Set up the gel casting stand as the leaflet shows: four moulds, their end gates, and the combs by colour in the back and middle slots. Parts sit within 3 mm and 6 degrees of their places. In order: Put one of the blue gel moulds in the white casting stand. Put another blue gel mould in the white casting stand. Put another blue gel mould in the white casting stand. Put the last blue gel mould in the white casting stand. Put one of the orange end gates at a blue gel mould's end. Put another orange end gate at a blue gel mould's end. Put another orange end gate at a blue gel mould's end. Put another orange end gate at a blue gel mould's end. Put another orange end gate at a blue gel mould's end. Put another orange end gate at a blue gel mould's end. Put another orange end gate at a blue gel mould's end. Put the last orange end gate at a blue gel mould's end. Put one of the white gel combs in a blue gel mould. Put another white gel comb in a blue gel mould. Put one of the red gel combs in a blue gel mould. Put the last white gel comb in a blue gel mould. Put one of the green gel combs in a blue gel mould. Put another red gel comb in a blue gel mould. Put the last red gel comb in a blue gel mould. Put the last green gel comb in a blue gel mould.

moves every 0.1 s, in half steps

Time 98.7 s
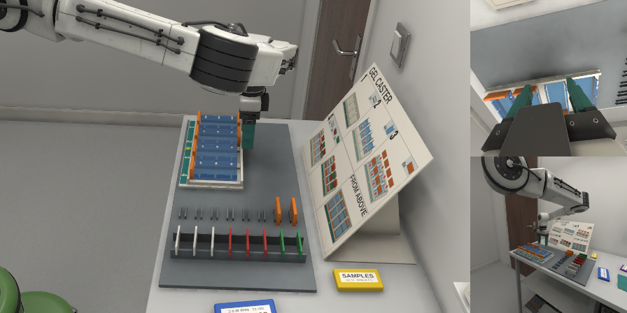C534 R513657494500600500501500400070e497572417

R530498400
R530500400
R530500400
R532500401
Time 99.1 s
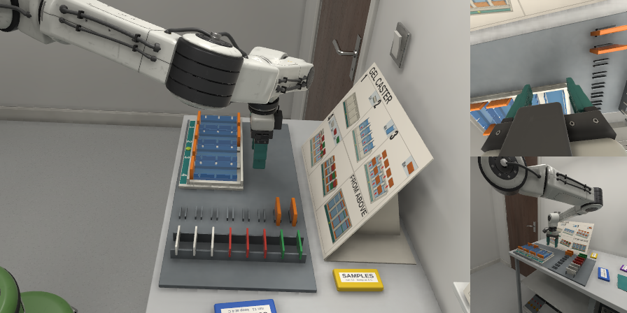C534 R520657473500600500501500400070e490570401

R529498402
R529500402
R529504402
R529510404
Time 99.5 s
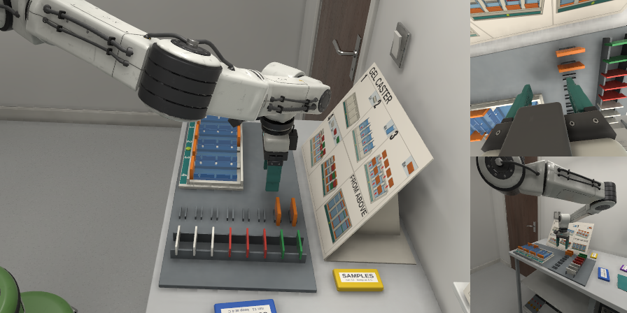C534 R526658453500600500501500400070e483568389

R523520427
R514528454
R505522479
hold
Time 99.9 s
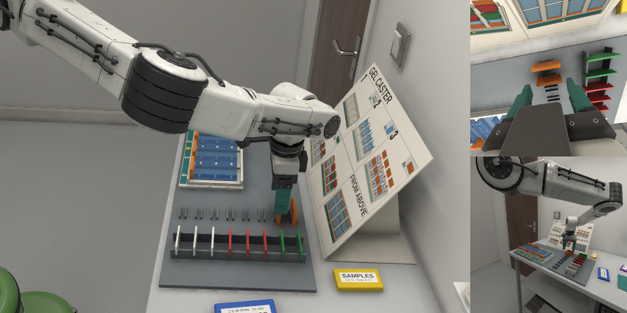C534 R530662442500600500501500400070e479571385

hold
hold
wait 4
R500498502
hold
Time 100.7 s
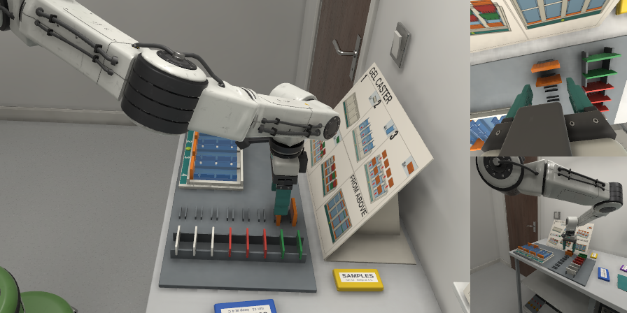C534 R530662442500600500501500400070e479571385

hold
R500500500
hold
R500506500
R500520500e499520504
R500526502
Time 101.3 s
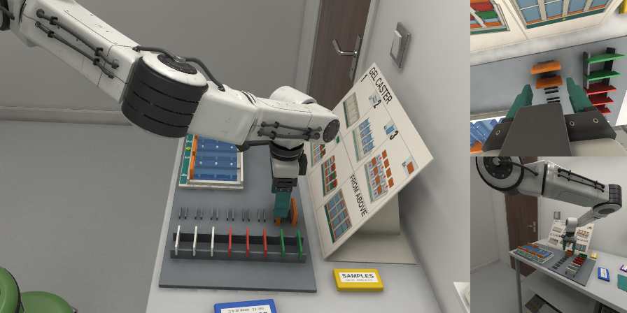C534 R530665442500600500501500400070e479572386

R500524502
R500514500
hold
hold
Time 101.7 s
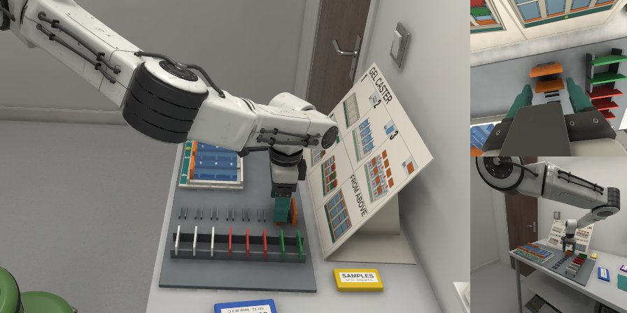C534 R530667442500600500501500400070e479575386

R500500500500500502479
hold
hold
hold
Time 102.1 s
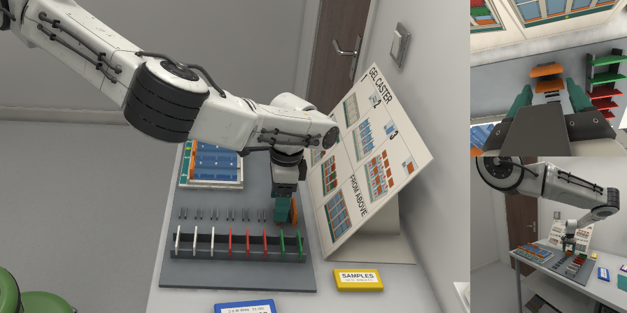C534 R530668442499600500502500400068e479575387

hold
hold
hold
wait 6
R499500498
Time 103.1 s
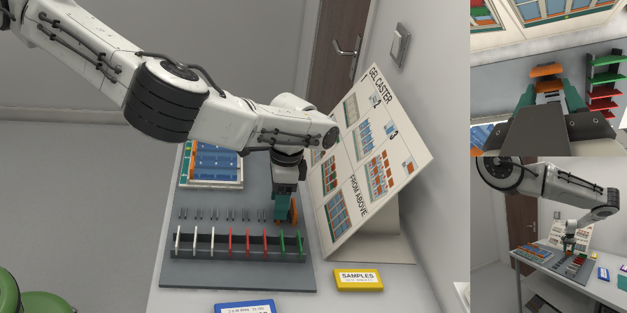C534 R530668442500600500501500400055e479575387

hold
hold
hold
R500466500
R500436502
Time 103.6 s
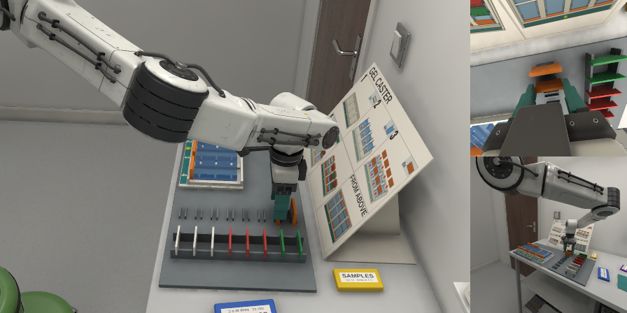C534 R530667442499600500501500400055e479574386

R498428508
R492444516498500500500
R483456543496500499500
R472464569
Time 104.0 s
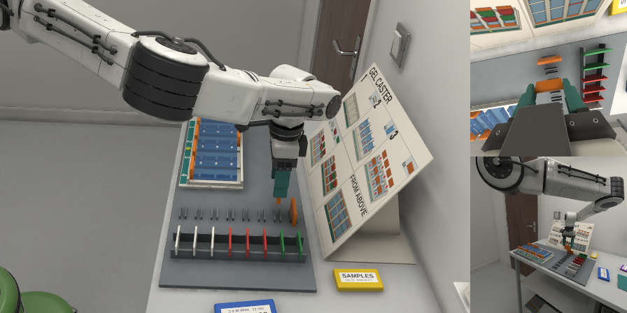C534 R528653446500600498501498400055e480565386

R464480586498500501500
R463492588498500501500
R463500590496500501500
R462500591
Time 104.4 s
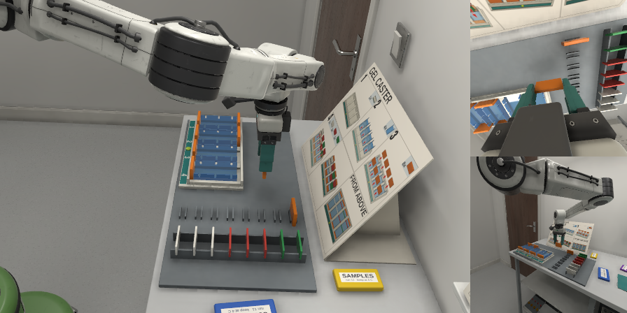C534 R521651463500600496501496400055e488563396

R462500591498500500500e536512563
R463500590498500500500
R463502590496500499500
R463504588
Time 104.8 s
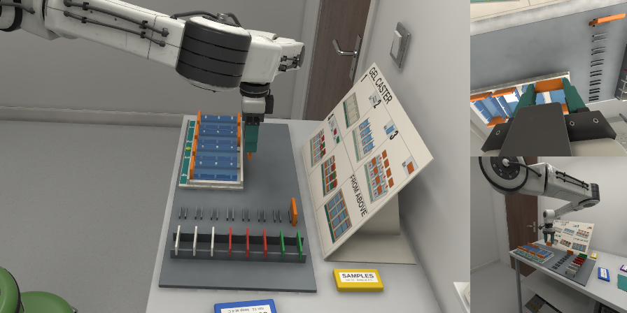C534 R513651482500600494501494400055e495565410

R470512571
R480520546
R490516522
hold
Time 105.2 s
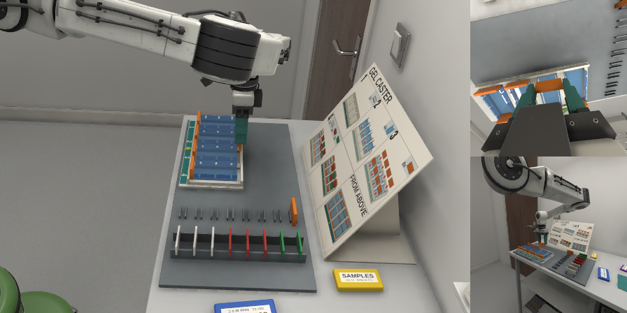C534 R508654492500600493501493400055e498568420

hold
hold
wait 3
R500518502500500502500
R500536502499500504500
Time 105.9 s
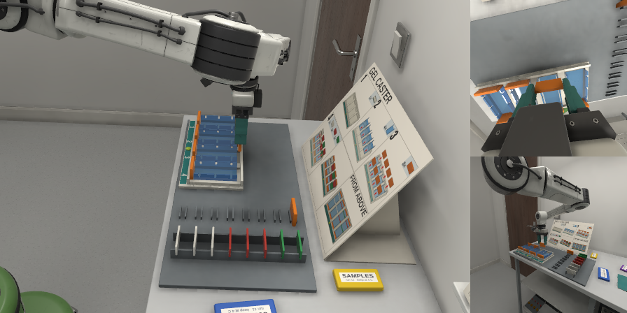C534 R508654493500600493501493400055e498569420

R498534501
R498518500
R498514500498498500500
R500520502496500499500
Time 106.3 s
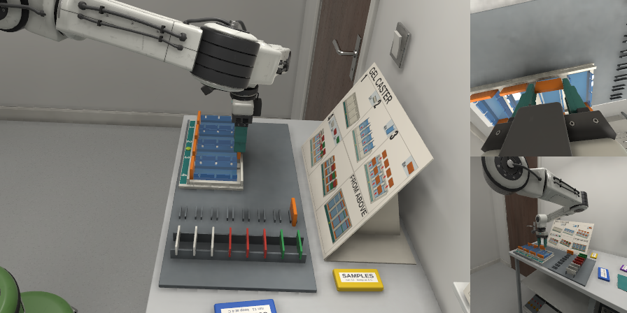C534 R508661493499600492502492400055e498572421

R501516504
R501508504500500500500
R500504502506500501500
R499506498512500501500
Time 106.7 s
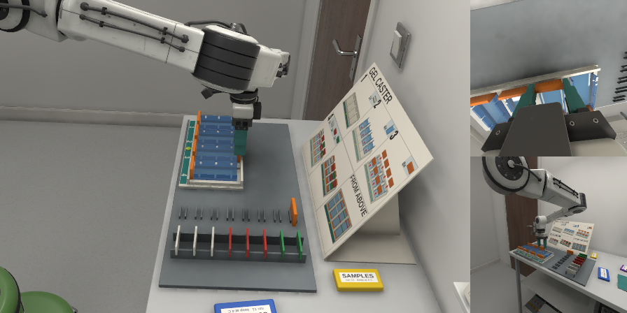C534 R508663494499600492502492400055e498574422

R499506496515500500500
R501504496511500499500
R500502498
hold
